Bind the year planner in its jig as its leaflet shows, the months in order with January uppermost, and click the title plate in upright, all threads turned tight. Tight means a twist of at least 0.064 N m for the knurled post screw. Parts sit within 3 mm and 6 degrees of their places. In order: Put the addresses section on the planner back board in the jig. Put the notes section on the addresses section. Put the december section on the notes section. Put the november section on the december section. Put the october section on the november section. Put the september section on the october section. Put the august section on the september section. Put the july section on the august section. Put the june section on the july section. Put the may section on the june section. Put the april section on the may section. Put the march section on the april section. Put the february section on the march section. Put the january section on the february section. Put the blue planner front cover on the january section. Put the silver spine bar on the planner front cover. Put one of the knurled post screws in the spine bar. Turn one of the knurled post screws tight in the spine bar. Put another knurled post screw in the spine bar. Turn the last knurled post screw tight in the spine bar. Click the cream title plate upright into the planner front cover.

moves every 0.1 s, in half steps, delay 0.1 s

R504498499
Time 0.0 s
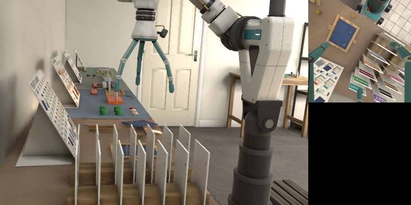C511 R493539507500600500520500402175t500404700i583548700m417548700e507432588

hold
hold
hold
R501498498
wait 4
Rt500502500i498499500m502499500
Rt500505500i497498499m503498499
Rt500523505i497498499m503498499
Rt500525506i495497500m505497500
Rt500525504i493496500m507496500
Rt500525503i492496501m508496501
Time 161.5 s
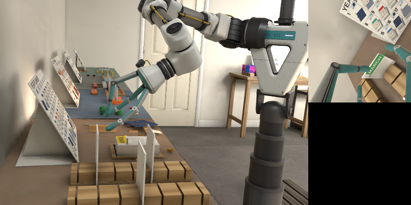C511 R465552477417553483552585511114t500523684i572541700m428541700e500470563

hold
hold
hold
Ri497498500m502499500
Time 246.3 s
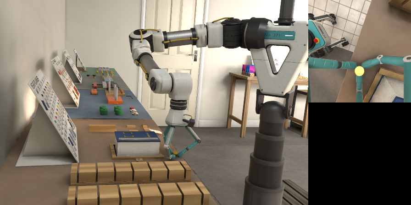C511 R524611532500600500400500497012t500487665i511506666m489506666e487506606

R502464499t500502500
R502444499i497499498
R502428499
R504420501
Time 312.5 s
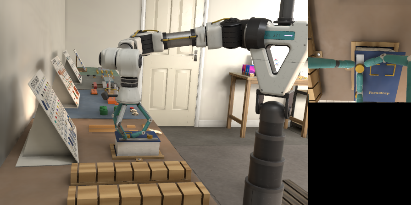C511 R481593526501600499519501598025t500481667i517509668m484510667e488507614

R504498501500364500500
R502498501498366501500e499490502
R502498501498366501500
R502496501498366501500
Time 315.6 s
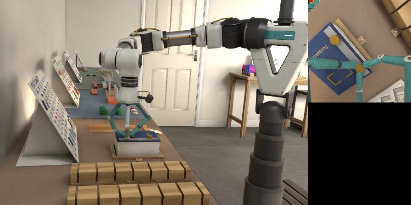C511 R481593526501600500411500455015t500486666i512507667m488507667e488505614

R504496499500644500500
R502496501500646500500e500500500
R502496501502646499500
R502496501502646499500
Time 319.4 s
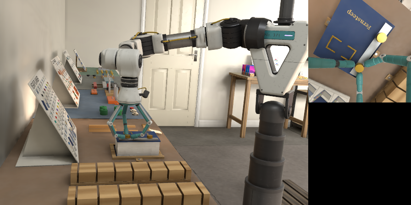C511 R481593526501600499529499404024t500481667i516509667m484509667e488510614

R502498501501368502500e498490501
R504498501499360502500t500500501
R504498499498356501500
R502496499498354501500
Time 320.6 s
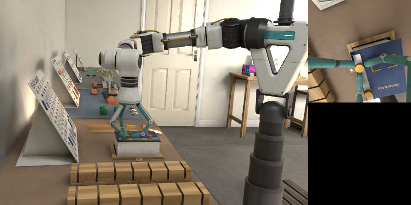C511 R481593526501600500548500588026t500481668i517510667m483510667e488508614

R502498499498356501500
R502498501498356501500
R502496501498356501500
R502496501498354501500
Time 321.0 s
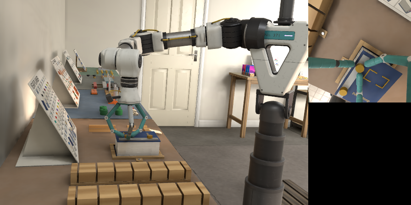C511 R481593526501600499467501594026t500481668i517510667m483510667e488507614

R502496501499354502500e499494496
R502498499499354502500
R502498499498356501500
R502498501500356500500
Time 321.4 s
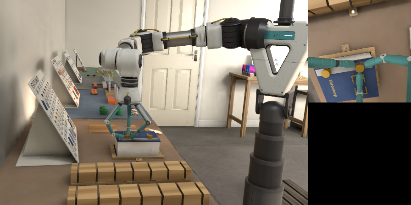C511 R481593526500600499408501539026t500481668i517510667m483510667e488506614

R502496501500356500500
R504496501500354500500
R504496499498354501500
R504498499498380501500e499496498
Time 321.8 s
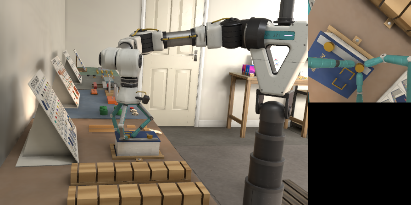C511 R481593526501600500409500458026t500481668i517510667m483510667e488506614

R502498501500424500500
hold
hold
hold
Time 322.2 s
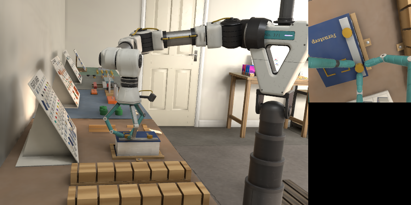C511 R481593526501600500443500418026t500481668i517510667m483510667e488505614

hold
Rt500503500i498499500m502499500
Rt500505500i496498500m504498500
Rt500505500i496498500
Rt500505500i496498500m504498500
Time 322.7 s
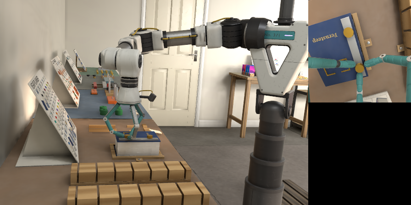C511 R481593526501600500444500417021t500484668i515509667m485509667e488505614

Rt500500499i499500500m504497500
Rt500503498i497498499m502498499
Rt500506496i494496496m505497496
Ri493496496m506497496
R504496499500508500500
R502496499500546500500
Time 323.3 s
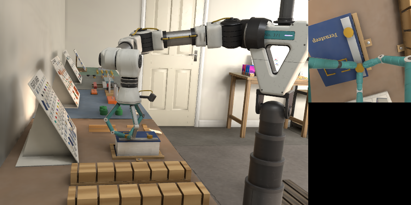C511 R481593526501600500444500417015t500486667i513507667m488507667e488505614

R502496499500590500500
R502496499501624502500t500506497
R502496499501638502500i493496496m506496496
R504496499500642500500t500507496i492495495m507495496
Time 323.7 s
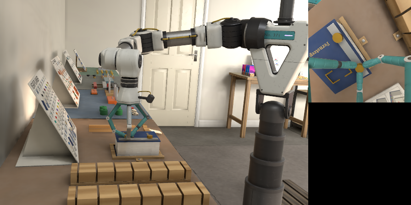C511 R481593526501600500416500446015t500486667i512507667m488507667e488506614

R502496499500644500500t500508496i491495495m508495495e500500500
R502496499500646500500
R502496499502646499500
R502496501502646499500
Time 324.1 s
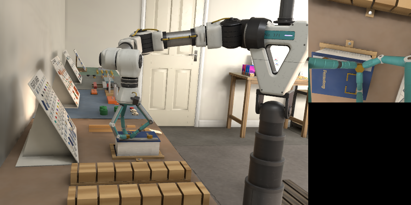C511 R481593526500600499403501525015t500487667i512507667m488507667e488506614

R502496501502644499500
R502496501500644500500
R504496501500646500500
R504496501500646500500e500502500
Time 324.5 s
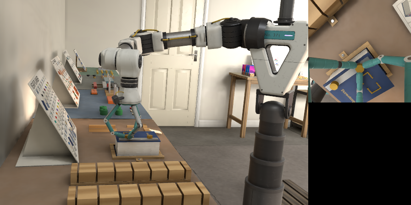C511 R481593526501600500453501588015t500487667i512507667m488507667e488507614

R504496501502646499500
R504494501502644499500
R504494501502644499500
R504496501500646500500
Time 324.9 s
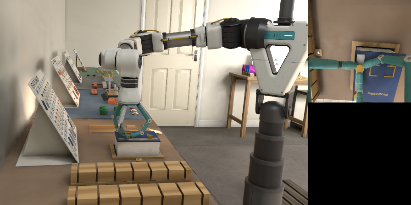C511 R481593526501600500534500594015t500487667i512507667m488507667e488507614

R504496501500646500500
R504496501500646500500e500500500
R504494499502644499500
R504494499502644499500
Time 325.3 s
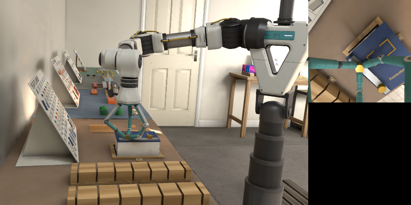C511 R481593526501600499593500537015t500487667i512507667m488507667e488508614

R504494499502646499500
R504496499502646499500
R504496499502646499500
R504494499501644502500
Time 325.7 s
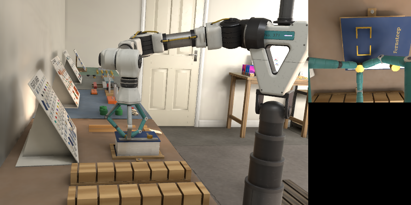C511 R481593526501600500590499457015t500487667i512507667m488507667e488509614

R504494499501636502500
R504494499501598502500e500498500
R504494499500554500500
R504494499500522500500
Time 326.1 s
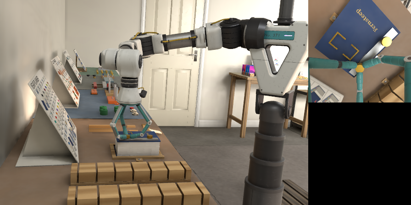C511 R481593526500600499535499406015t500487667i512507667m488507667e488510614

hold
hold
hold
Rt500504498i495497497m504497497
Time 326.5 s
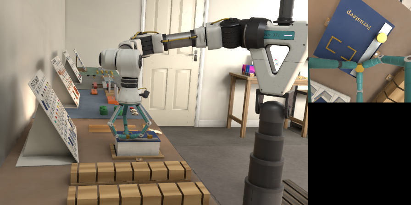C511 R481593526501600499526499403015t500487667i512507667m488507667e488509614

Rt500501500i499500500m501500500
Rt500499500i501500500m499500500
Rt500499500i502501500m499501500
Rt500498499m498501499
Rt500498499i502502500m498502500
R502498501t500497499i502502500m498502500
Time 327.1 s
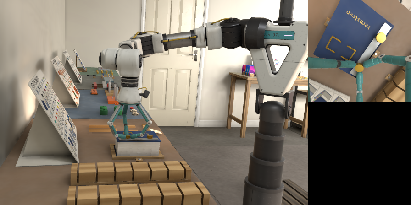C511 R481593525501600499526499404021t500483667i515508668m485508667e488509614

Ri502501500
hold
Ri501500500m499500500
R502498501500474500500
R502498501500430500500
R502498501500390500500
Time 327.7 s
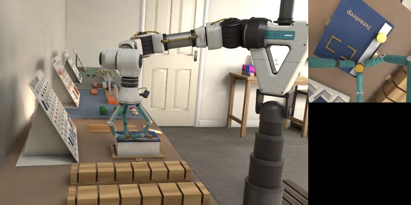C511 R481593526500600499529499404025t500481667i517509668m484510667e488509614

R502496499500368500500
R502496499498360501500
R502496499498356501500
R502498501498356501500
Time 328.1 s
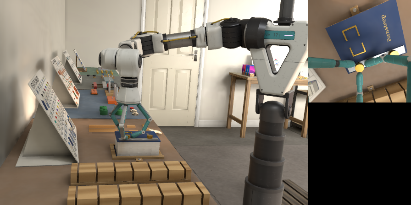C511 R481593526501600500583499444026t500481667i517509668m483510667e488509614

R504498501499354502500e498492501
R504498501499354502500
R502496501498354501500
R502496501500356500500
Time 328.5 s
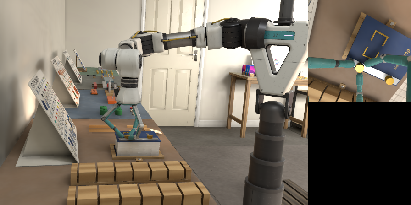C511 R481593525500600499597500524026t500481667i517509668m483510667e488508614

R502496501500356500500
R502496499498356501500
R502496499498354501500
R502496501498354501500e499490502
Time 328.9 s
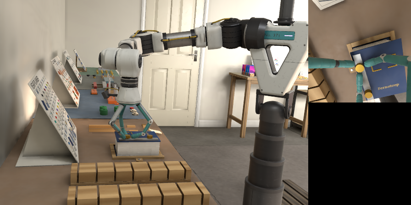C511 R481593526501600500548500588026t500481667i517509668m483510667e488508614

R502498501498354501500
R502498501498356501500
R502498501498356501500
R502496501498356501500
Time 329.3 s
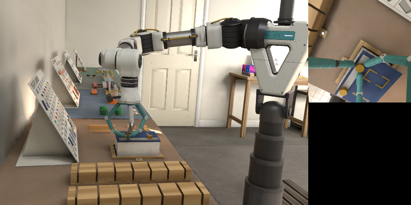C511 R481593526501600500467501594026t500481667i517509668m483510667e488506614

R504496499498354501500
R504496499499354502500
R504498499499354502500
R502498501500356500500
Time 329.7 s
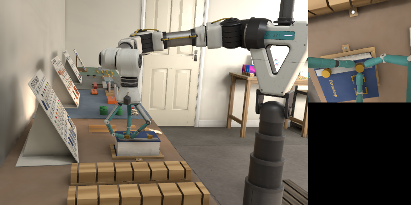C511 R481593526501600499408501539026t500481667i517509668m483510667e488506614

R502498501500356500500e499494498
R502498501500380500500
R502496499500424500500
R502496501500464500500
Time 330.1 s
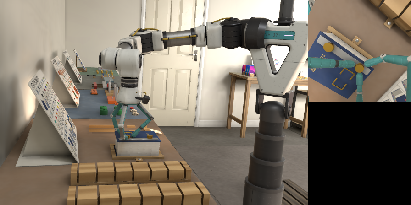C511 R481593526501600500408500461026t500481667i517509668m483510667e488505614

hold
hold
R504498501
hold
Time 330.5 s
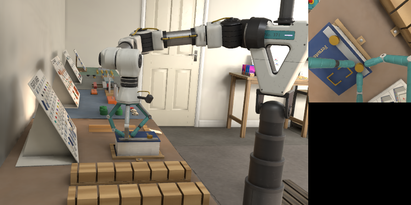C511 R481593526501600500415500447026t500481667i517509668m483510667e488505614

hold
Rt500505501i495498500m504498501
hold
Rt500505500i495498500m504498500
Rt500501500i496497500m501499500
Rt500503498i498498498m503498498
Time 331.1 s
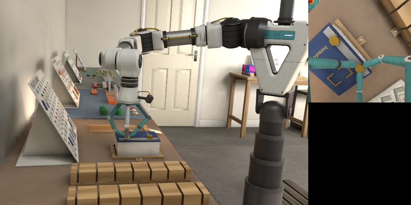C511 R481593526501600500415500447017t500485668i512507668m486508668e488505614

Rt500506496i495496496m507496496
Rt500507496i494496495m508496495
Rt500506497m507496496
R502496499500526500500
R502496499500570500500
R502496501500610500500i493497497
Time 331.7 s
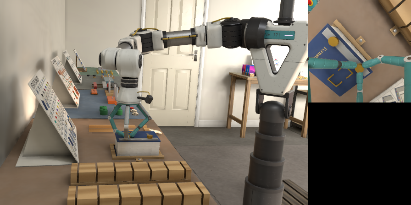C511 R481593526501600500412501453015t500486667i512506667m488508667e488505613

R502496501500632500500t500506497m507495496
R502496501500640500500i492496496m507494496
R502496501502644499500t500507496i491496495m508493495
R502496501502646499500m509493495e499500498
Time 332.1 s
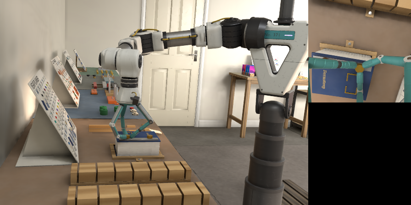C511 R481593526501600499403501525015t500486667i512507667m488508667e488506614

R504496501502646499500
R504496501501646502500
R504496501501644502500
R504496501500644500500
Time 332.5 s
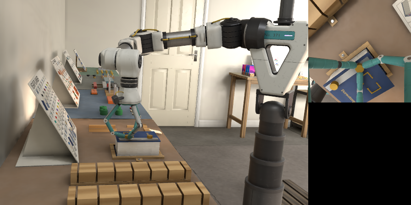C511 R481593526501600500454501589015t500486667i512507667m488508667e488506614

R504496501500644500500
R504496501502646499500
R504496499502646499500e500500500
R504496499502646499500
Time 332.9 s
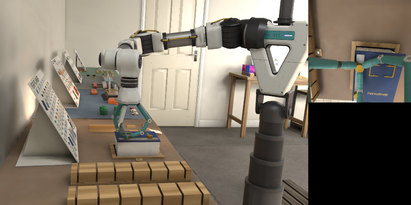C511 R481593526501600500534500594015t500486667i512507667m488508667e488507614

R504496499501644502500
R504496499501644502500
R504496499500644500500
R504496499502646499500
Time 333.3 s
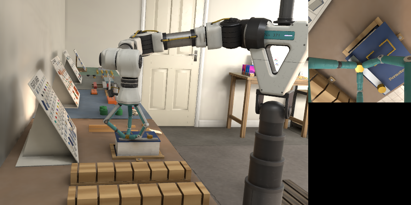C511 R481593526500600499593500538015t500486667i512507667m488508667e488508614

R504498499502646499500
R504498499502646499500
R504498499500646500500e500502500
R504498499500644500500
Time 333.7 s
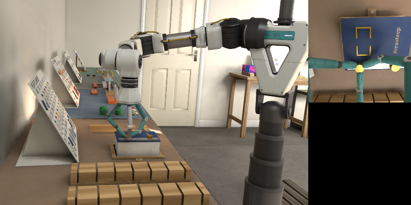C511 R481593526501600500590499457015t500486667i512506667m488508667e488509614

R504498499502644499500
R502496499502620499500
R502498499502576499500
hold
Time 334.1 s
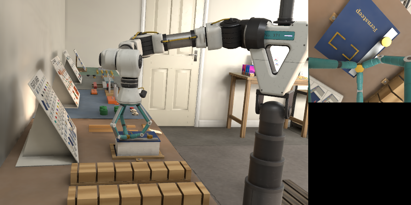C511 R481593526501600499535499406015t500486667i512506667m488507667e488509614

hold
hold
Ri490497495m508493495
Rt500506497i492498496m506495496
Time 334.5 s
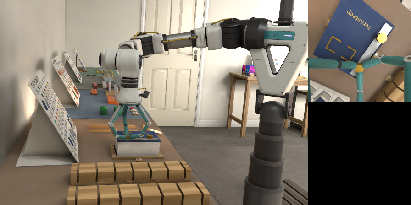C511 R481593526501600499527499404015t500486667i512506667m488507667e488510614

Rt500502499i497499499m502498499
Rt500499500i501500500m500501500
Rt500499500m499501500
Rt500498500i502501500m498501500
Rt500498500i502501500m498501500
Rt500497500i503502500m497501500
Rm498501500
